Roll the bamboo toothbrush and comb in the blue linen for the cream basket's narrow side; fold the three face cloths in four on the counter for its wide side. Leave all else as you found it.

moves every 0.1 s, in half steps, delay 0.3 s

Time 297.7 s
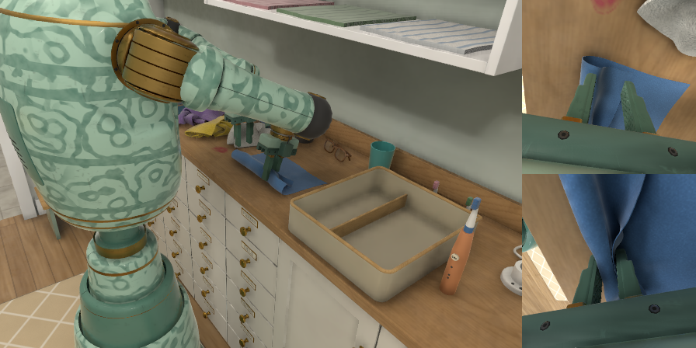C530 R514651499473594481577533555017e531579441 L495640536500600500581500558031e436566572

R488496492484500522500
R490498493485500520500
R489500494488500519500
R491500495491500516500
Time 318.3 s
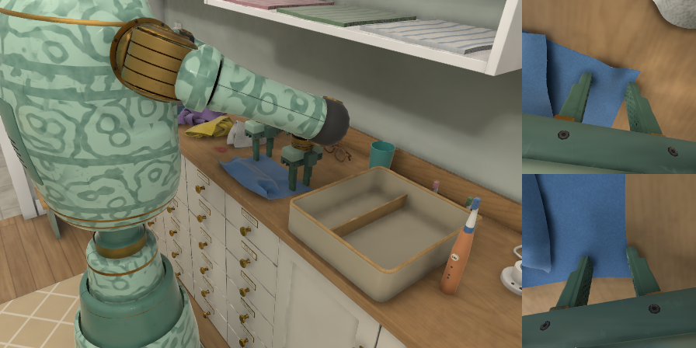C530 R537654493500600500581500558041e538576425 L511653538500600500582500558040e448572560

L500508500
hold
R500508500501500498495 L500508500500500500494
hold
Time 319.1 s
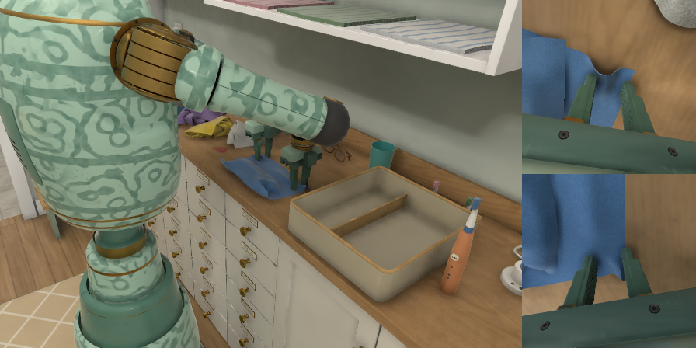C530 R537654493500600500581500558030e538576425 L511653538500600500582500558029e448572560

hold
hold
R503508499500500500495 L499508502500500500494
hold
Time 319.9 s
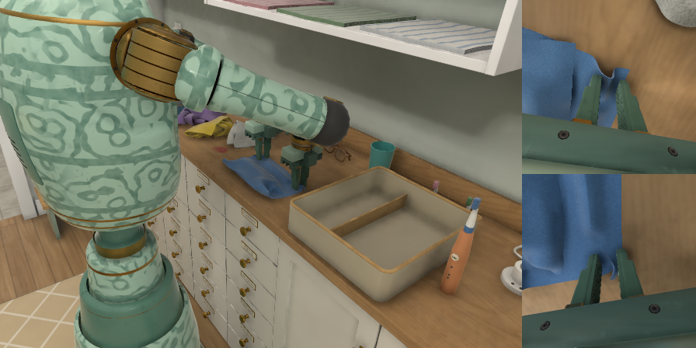C530 R537654494500600500581500558019e538576425 L511653538500600500582500558019e448572560

hold
hold
R503508499500500500496 L499508502500500500495
hold
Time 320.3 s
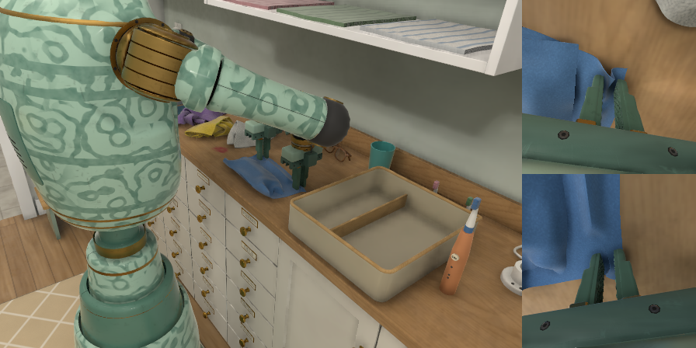C530 R537654494500600500581500558014e538576425 L511653538500600500582500558014e448572560

hold
R501510498
R501510498498502499497 L497508501502500501497
R501508498
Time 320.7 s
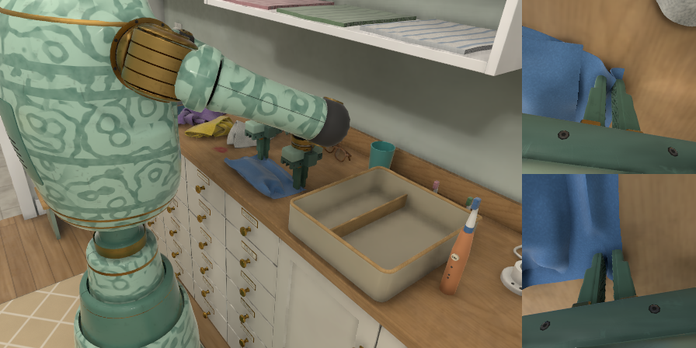C530 R537654494500600501581500558010e538576425 L511653538500600500582500558009e448572560

L499508504499500502505
hold
R501508498500500500497 L497508503502500501497
hold
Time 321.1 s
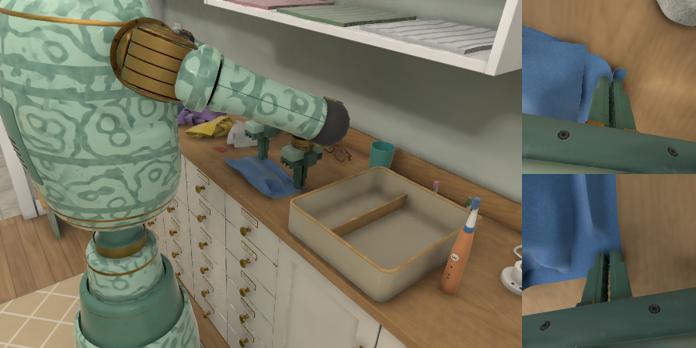C530 R537654494500600500582500558005e538576425 L511653538500600500582500558004e448572560

hold
hold
R501510498
L497510503499498502497
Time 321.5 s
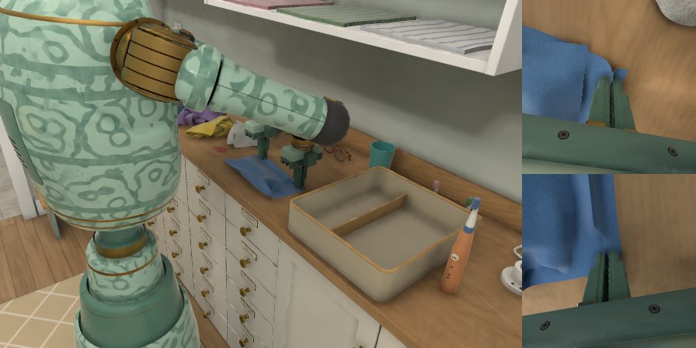C530 R537654494500600501581500558003e538576425 L511653538500600500582500558002e448572561

R501508498
L497508503
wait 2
R504502499 L500502506502502501500
R508496501 L505498510504502501500
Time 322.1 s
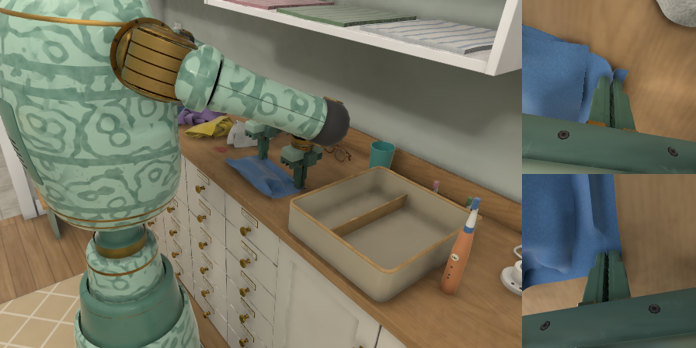C530 R537654494500600500581500558003e538576425 L511653538500600499581500558002e448572561

R511496506 L508498513
R512498508 L510500516
R513500511499500497500 L515500519
R518502514 L518502523
R522502518 L519502525
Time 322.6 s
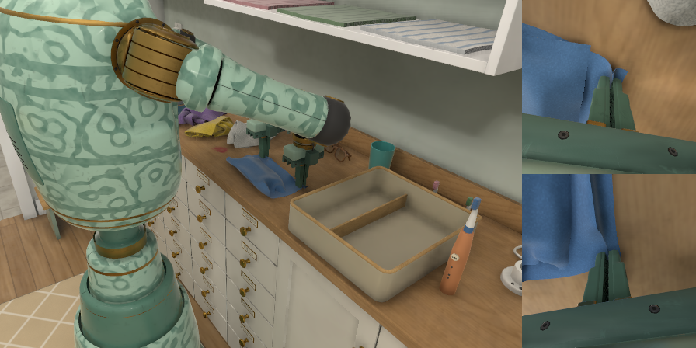C530 R538653494500600500582500558003e538576426 L512652539500600500582500557002e449572560

R523502520 L520502530
R524502523 L520502530
R524502524 L515502526
R519500519 L506496519
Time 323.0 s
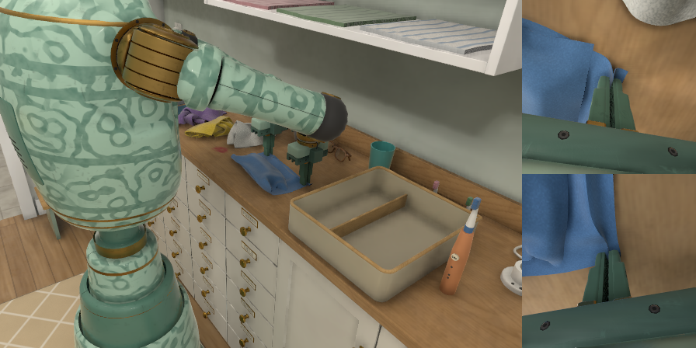C530 R542653498500600500581500558003e536575431 L517652544500600500582500557002e451573557

R513498513 L499490510
R504490506 L491476503
R498480499 L485464499
R492470493 L485458495
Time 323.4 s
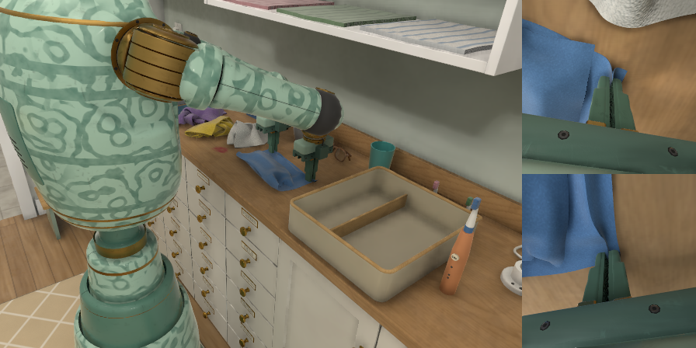C530 R546653503500600500581500558003e535575436 L520651548500600500582500557002e452572556

R489464490 L483462493502500501500
R487466487501500498500 L482466490503500497500
R485472487501500496500 L476470488503500497500
R483476486501502496500 L475474488503500497500
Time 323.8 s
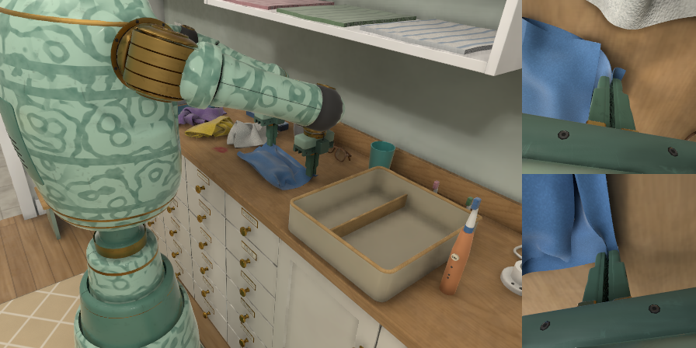C530 R546648504501600500581499558003e536572435 L518644548500600501582499557002e450568560

R480478483501502496500 L475478486503500497500
R481484481501500496500 L477482486503500497500
R482488484502500494500 L477488486503500497500e486476517
R482492484502500494500 L477492486503500497500
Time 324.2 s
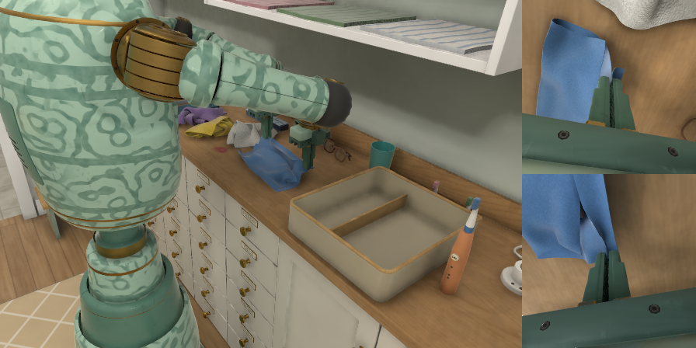C530 R542641502503600502582497558003e539569431 L513637545503600503582496557002e446564566

R482494486502500494500 L476492488503500497500
R483494486504502495500 L478494489505500497500
R485496487 L480496489505500497500
R488498486501500496500 L480496489503500497500
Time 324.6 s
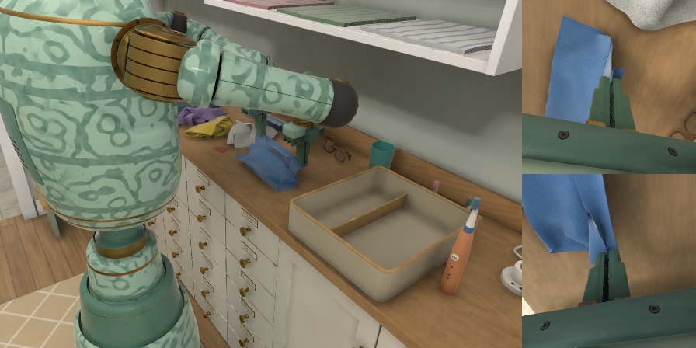C530 R537638498506600505581492558003e541567425 L508634541507600505582492557002e442560570

R487500487502500494500 L482498490503500497500
R485500487 L482500490503498497500
R487502487501500496500 L483500493
R492502491 L489500496503500499500
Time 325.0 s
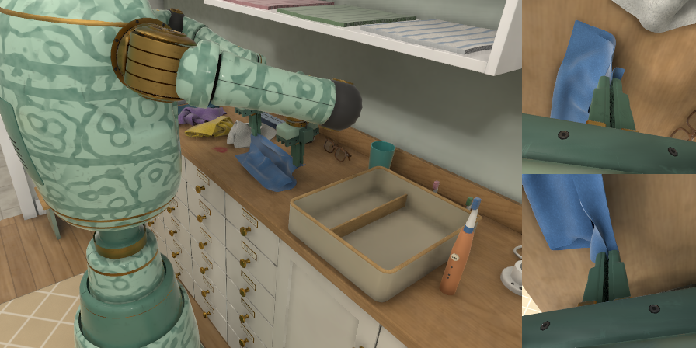C530 R534636496509599507581488558003e541567422 L504632538510599507581488557002e440559571

hold
hold
hold
L497502501
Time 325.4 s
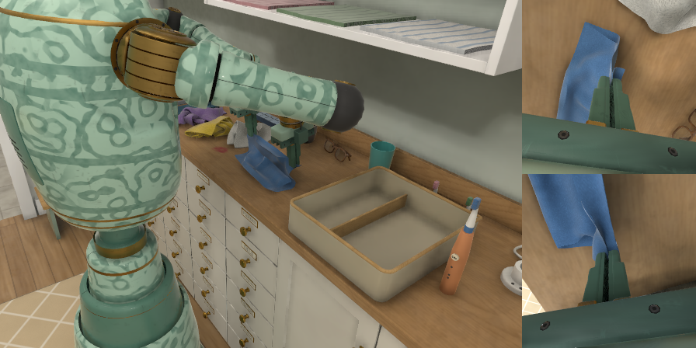C530 R532636494511599509580486558003e542567421 L502632537511599508581486557002e439559572

hold
hold
hold
hold
hold
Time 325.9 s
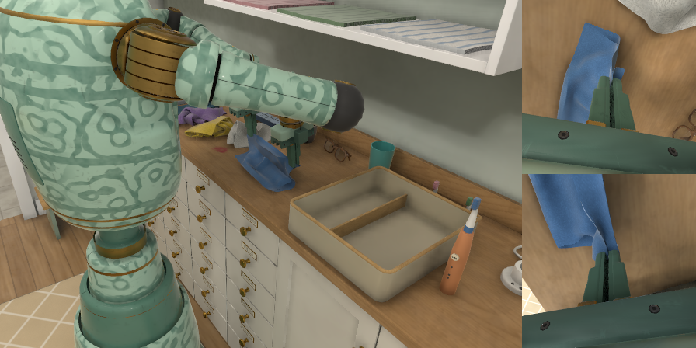C530 R532636494511599509580486558003e542567421 L502632537511599508581486557002e439559572

hold
R499496496 L496498501
R496492494 L494496498
R492488493 L495494496
R492486491 L493492496
R489484490 L491490495
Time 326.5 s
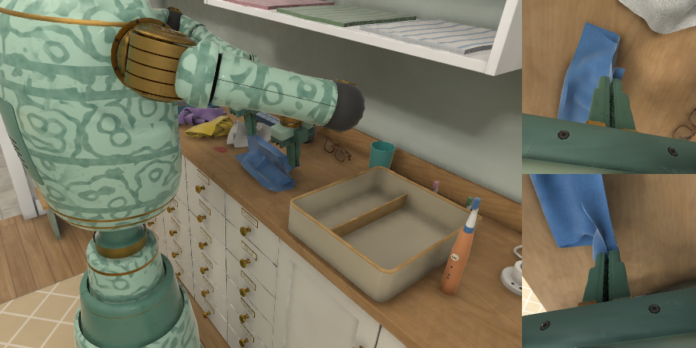C530 R532635494511599509580486558003e542566421 L502631536511599508581486557002e439558572

R487484489 L489490494
R485484489499502497500 L488490492
R485484487501502496500 L488492492503500499500
R485488487 L488494492503500497500
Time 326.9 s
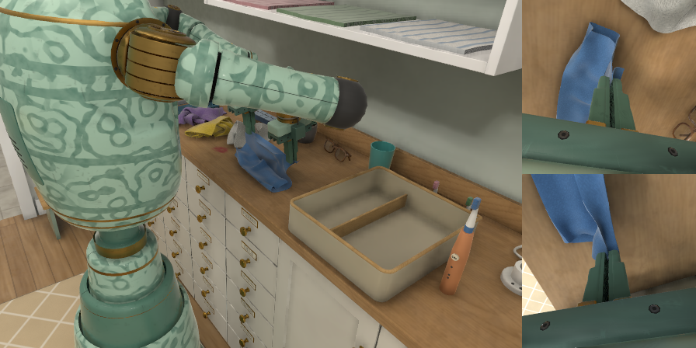C530 R529631492511599509580486558003e543564420 L500629535511599509581486557002e439557572

R487490489501500498500 L490496493
R488492492 L491498495503500499500
R490496493501500498500 L492498498
R494500494 L494500498501500498500
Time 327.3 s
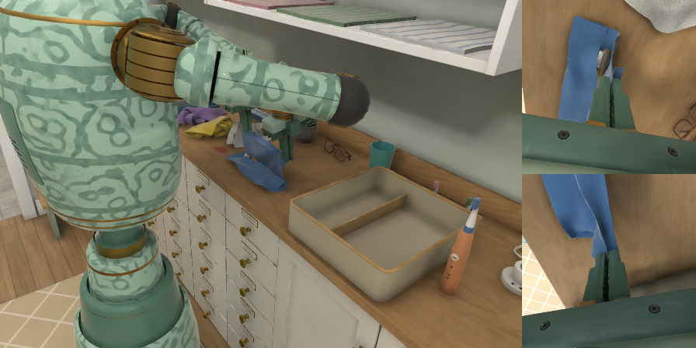C530 R526628490513599510581484557003e543563418 L498627533513599510581484557002e438556573

hold
hold
hold
hold
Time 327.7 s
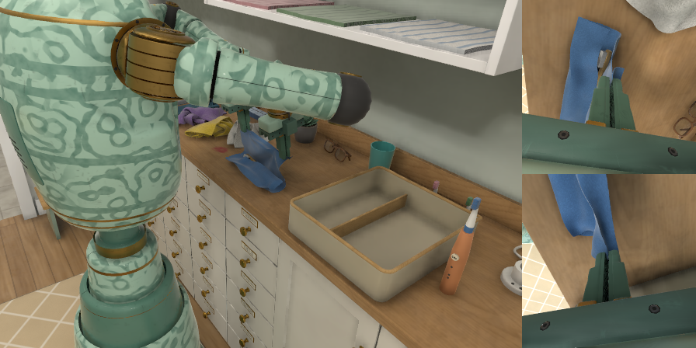C530 R525627489514598510580483557003e543562417 L497627533514598510581482557002e438555573

hold
hold
hold
hold
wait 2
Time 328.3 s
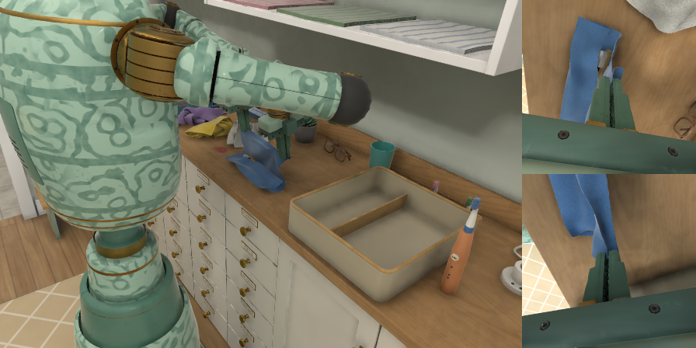C530 R525628489514598510580483557003e543562417 L497627533514598510581483557002e437555573

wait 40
R499498497 L498498499
R497494497 L494494498
R495492496 L493490496
R493492496 L491490495
R494490494 L492488493
R494488494e501494496 L492488493
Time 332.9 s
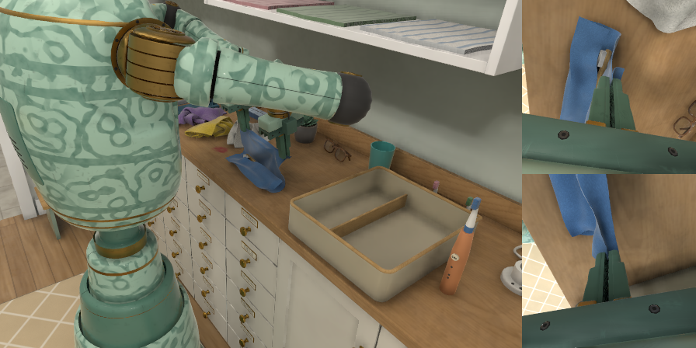C530 R524626489514598510580483557003e543561417 L496626532514598510581482557002e437554574

R492488493 L492486493
R493492496 L491488495
R495492496 L492492498
R495494496 L494494498
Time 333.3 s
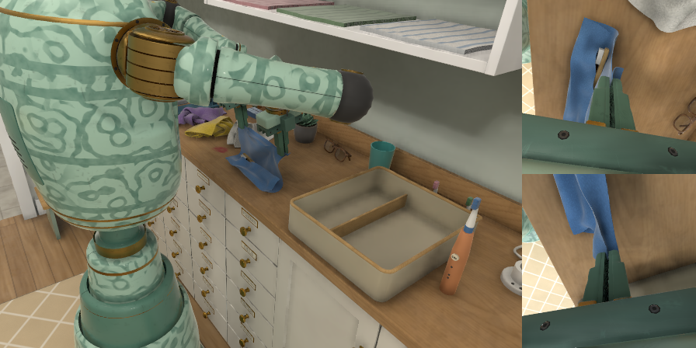C530 R523624488514599510580483557003e544561416 L495623531514598510581482557002e437552574

hold
hold
L500500500
hold
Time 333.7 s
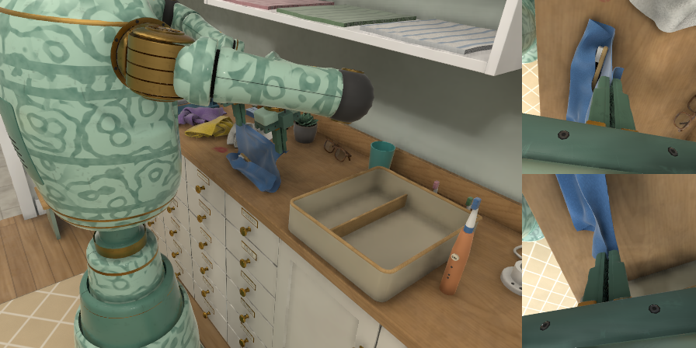C530 R522622487514598510580483557003e544560416 L494620530514598510581482557002e437551574

hold
hold
hold
hold
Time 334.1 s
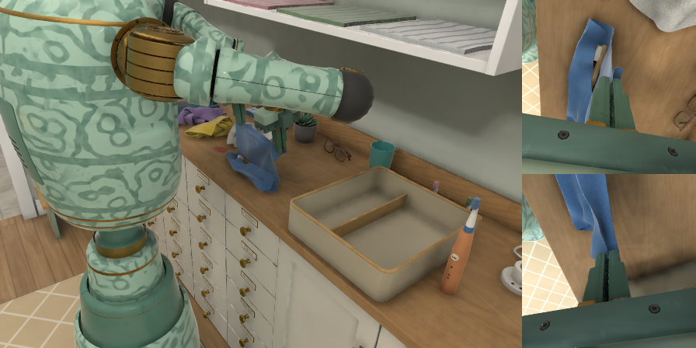C530 R522622487514599510580483557003e544560416 L494620530514598510581483557002e437550574

hold
R492502498501500498500 L492504498
R487502496 L487504496503500499500
R483504494501500498500 L482504496
R482504492501500498500 L480506496
R482506492 L481508494501500498500
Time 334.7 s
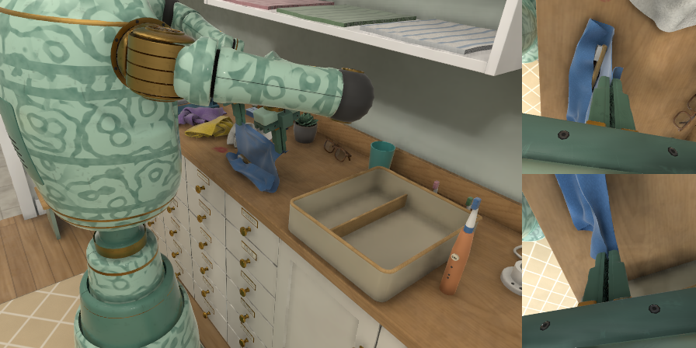C530 R521622487515598510580482557003e544560417 L493620530514598510581482557002e436550575

R482508492501500498500 L479508493
R480508491 L477508493503500497500
R478508491501500496500 L477510493
R476510488 L476512490503500497500
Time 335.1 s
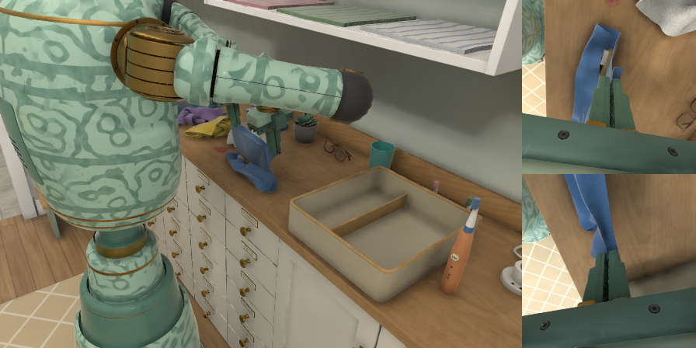C530 R517623486516598511580481557003e544561417 L489621529516598511580481556002e435551576

R475514488503500497500 L474514489503500497500
R473516487503500497500 L472516489503500497500
R471518486501500496500e500498513 L470520488503500497500
R473522487501502496500e501488517 L472522489503500497500
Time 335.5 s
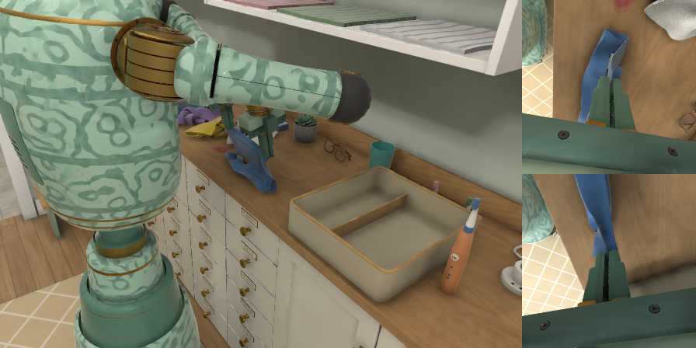C530 R512624484518598512579478557003e543562418 L484623527518597513580478556002e433552576

R475524488504502495500e500484519 L475524488503500497500
R477524486504500495500e500484521 L476524488503500497500
R481524488e497486522 L478526491505500497500
R484524491501500496500e497486522 L482526492503500497500
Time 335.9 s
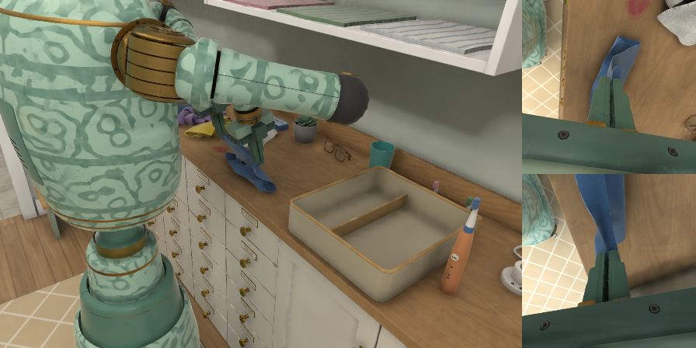C530 R506628481521597515579475556003e543562421 L478627524521597515579475556002e433555576

R484526491501500496500e496486526 L483526493504500495500
R485526493501500496500e498486525 L485526495
R489524494501500496500e496488524 L487526496503500497500
R491522495503500497500e496482526 L491524495503500497500
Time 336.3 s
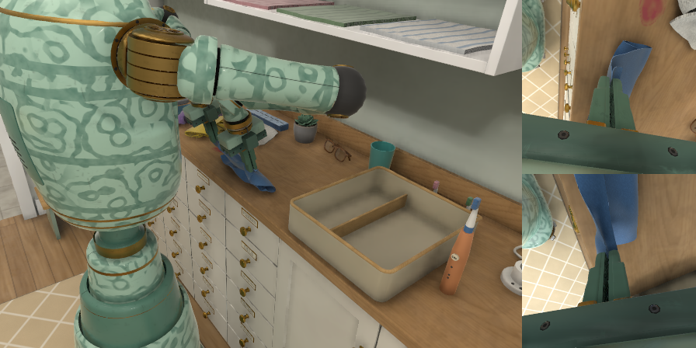C530 R502633479524596517578471556003e542560426 L474632522523596517579471555002e433560575

R493522496503502497500e493472534 L491524495503500497500
R493522496e492468537 L492522498
R495520496501500498500e490468537 L494520498503500499500
R495518496501500498500e489472534 L494520498503500499500
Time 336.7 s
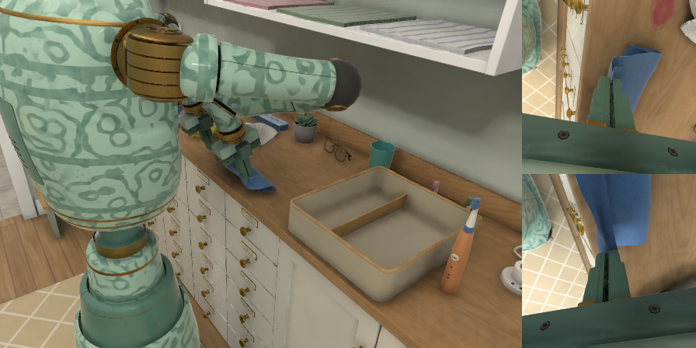C530 R500637478526595518577468555003e541559430 L472637521526595519578468554002e433564575

R497516497501500498500e488474532 L496518499
R499512497e491482520 L496512499501500498500
hold
L499502502
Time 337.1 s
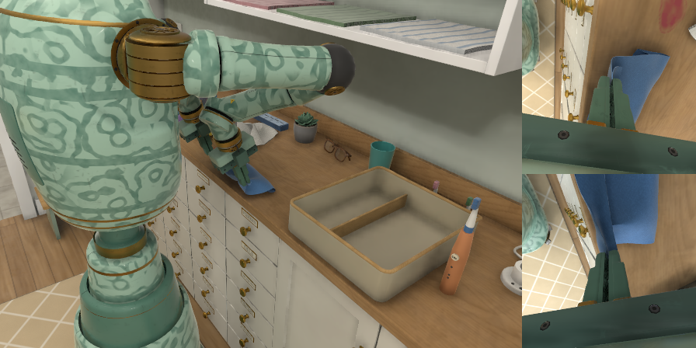C530 R498641477527594520577466554002e539554438 L470641520527594520577466554002e433567574

hold
hold
hold
R499508497e498490506 L498508499
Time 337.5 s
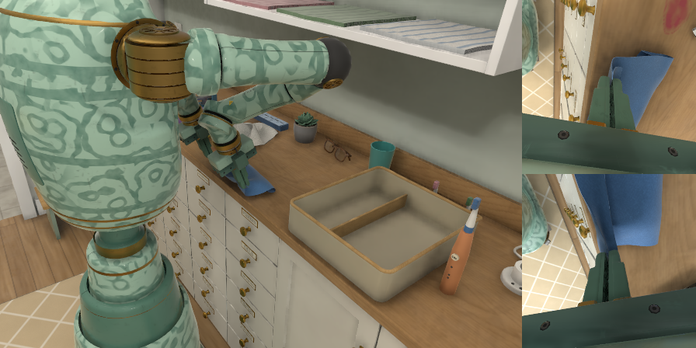C530 R498643477528594520577466554002e538552441 L470642520528594520577466553002e433568573

R499514497e493488515 L496514499503498499500
R497520497e488488524 L496520499
R497522497e488486525 L494524498503500499500
R497524497e484484531 L494526498
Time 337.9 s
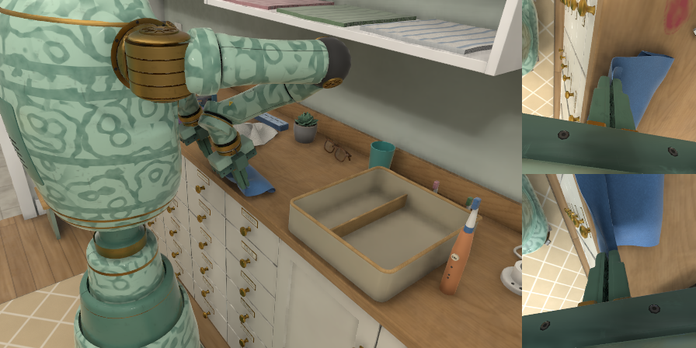C530 R498644477528594520577466554002e537552442 L470643520528594521577465554002e433569573

R497524497e481484532 L494526498501500496500
R497520497e486486525 L496522499
R497516497500500500511e488488519 L496518499503500499512
L496512499
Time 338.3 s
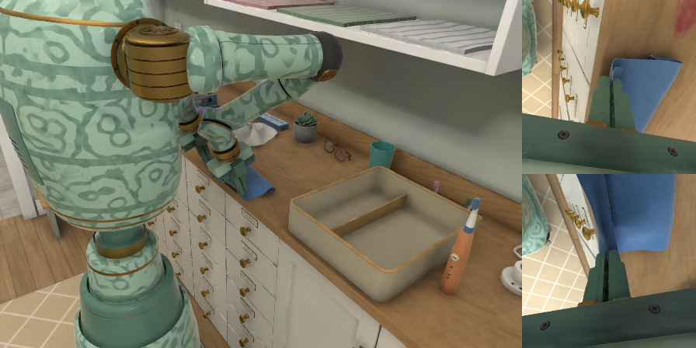C530 R497649476528594520577466555002e534550449 L469648519530593522576463553002e432573572

R498504499499500502503 L497506497500500500514
R496502499497500501500
R497502497497500501500
R497502497 L497500497
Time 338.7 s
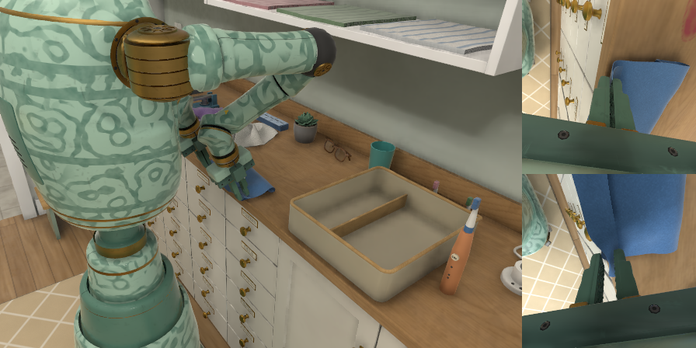C530 R497651476527594520577466555016e532550451 L468650519530593522576463553002e432575571

R495500496499500504500 L493500496
R488498492496500507500 L488498492
R484498491496500507500 L485496489
R483494488496500505500 L483494488
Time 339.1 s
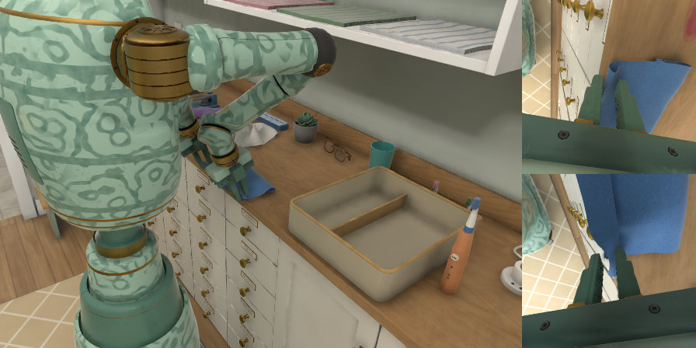C530 R496650475526595518577468555016e533550451 L468650519530593522576463553016e432575571

R483490486496500505500 L485490489
R487482489497500503500 L487482489499500502500
R488472492497500503500 L490474493496500505500
R493462496496500505500 L493464496493500508500
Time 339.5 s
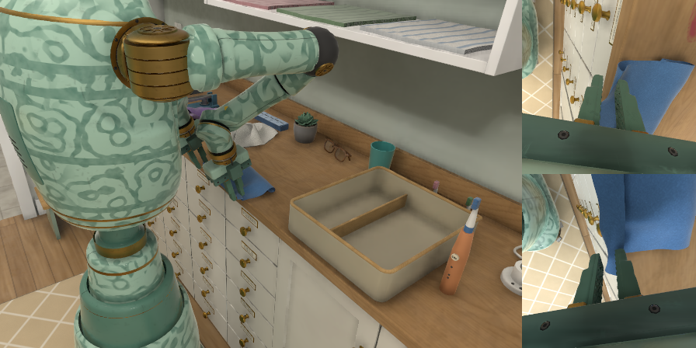C530 R493649473522596515579474556016e533549450 L464648516530593522576463553016e432576571

R498456499496500507500 L498456499492500512500
R503454503496500507500 L504454501492500512500
R505460504496500505500e504446482 L507460504493500510500
R503476503 L505476504496500507500
